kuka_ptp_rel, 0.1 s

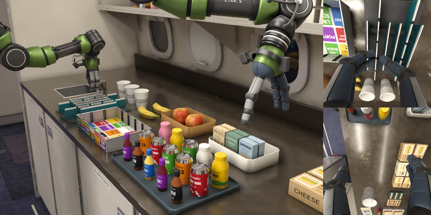R joints 46 72 13 -30 -112 -51, 502 -739 300, 0 1 -100, 100 0 0, 126, tips 0 -75 146, 12 74 147, -12 74 147. L joints -4 20 81 -40 -94 -101, 602 248 139, 0 1 -100, 18 98 1, 9, tips 0 14 145, 12 -12 147, -12 -12 147. Torso joints 836. Base. Camera -191 -1173 579, 62 72 -32, 76 -65 -1

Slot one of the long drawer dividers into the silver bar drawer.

R: PTP_REL {A1 0.07, A2 3.85, A3 -8.19, A4 0.97, A5 3.74, A6 2.31}
L: PTP_REL {A1 -0.16, A2 0.08, A3 -0.11, A4 -0.09, A5 -0.09, A6 0.11}
L: GRIP(8.9)
